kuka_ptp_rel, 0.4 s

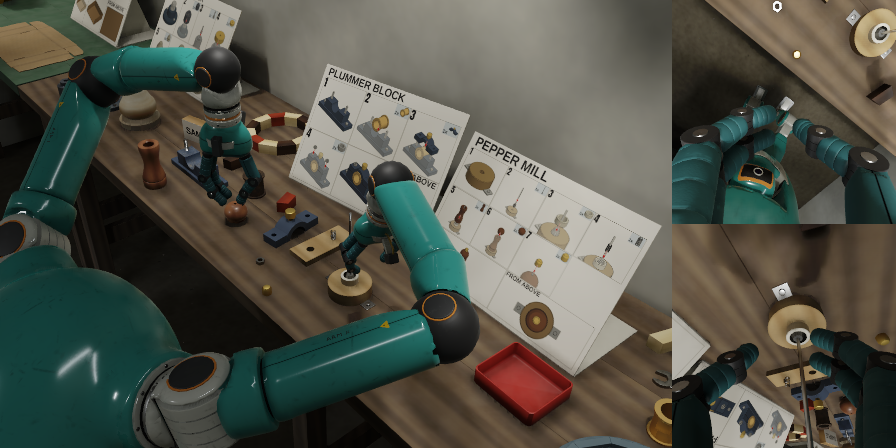R joints 120 68 -74 98 106 -75 -94, 555 -106 121, 17 31 -93, -88 47 0, 44, tips 0 -31 146, 12 30 147, -12 30 147. L joints 149 59 -76 102 -52 103 19, 386 72 267, 1 0 -100, 47 -88 0, 14, tips 0 16 146, 12 -15 147, -12 -15 147. Torso joints 379. Base. Camera -232 -767 930, 59 56 -58, 69 -73 -1

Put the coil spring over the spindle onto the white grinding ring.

R: PTP_REL {A1 0.80, A2 0.27, A3 0.12, A4 1.85, A5 -0.38, A6 -0.18, A7 1.85}
R: GRIP(43.6)
L: PTP_REL {A1 0.50, A2 1.61, A3 0.59, A4 2.19, A5 0.74, A6 -0.22, A7 0.97}
SET_base({forward 61.6, left -40.1, turn_left -6.17})
